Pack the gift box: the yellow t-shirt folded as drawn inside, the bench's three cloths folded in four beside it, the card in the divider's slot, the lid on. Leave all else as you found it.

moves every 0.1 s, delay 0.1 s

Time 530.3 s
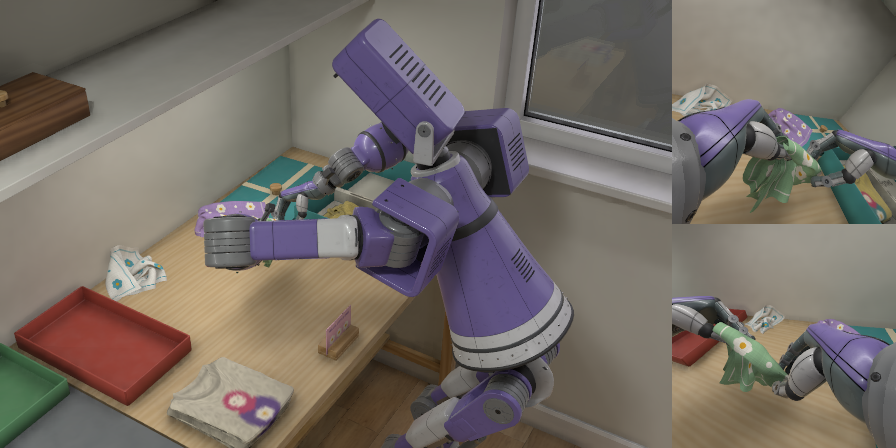C534 R470787676471579445412501547016t515529624i521558626m504563625r488560622e571736727 L457777663544556570585500447000t515458626i521446627m502451626r487453622e455711554

Rt500505500i500494500m500495500r500494500
Rt500505500i500496500m500495500r500494500
Rt500505500i500495499m500495500r500494500
Rt500505500m500495500r500495499
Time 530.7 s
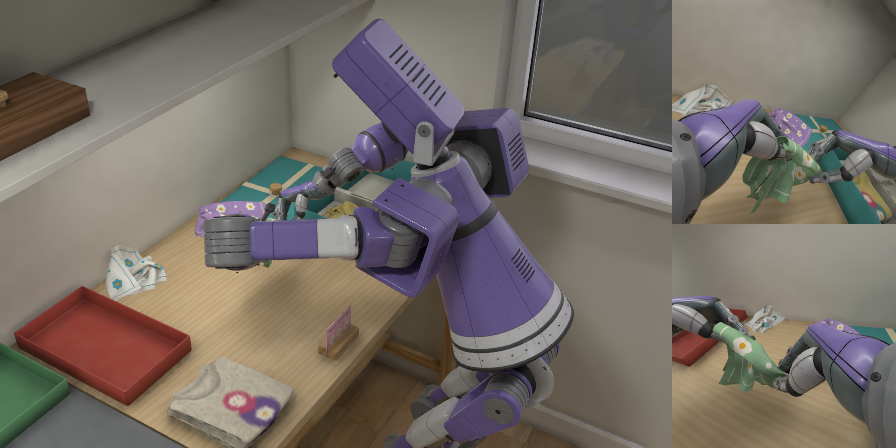C534 R470787676471579445412501547004t515535625i521551626m504557625r488552622e571736727 L457777663544556570585500447000t515458626i521446627m502451626r487453622e455711554

Rt500507499i500497499m500495500
Rt500508499m500495500
Rt500503499i499498499m500494500r500499500
Rt500506498i499497499m500496499
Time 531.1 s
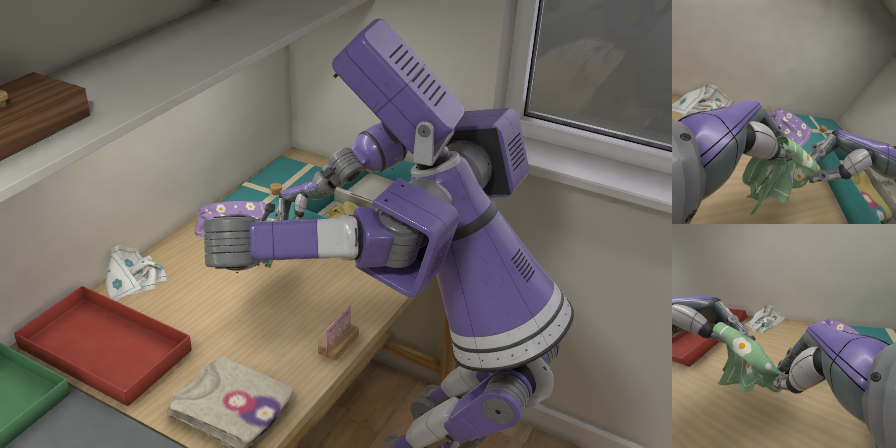C534 R470787676471579445412501547001t515536626i522550626m504553626r488547621e571736727 L457777663544556570585500447000t515458626i521446627m502451626r487453622e455711554

Rt501519494i498489496m500495497
Rt503531487i498483492m501493495
Rt504538482i498478490m501491494
hold
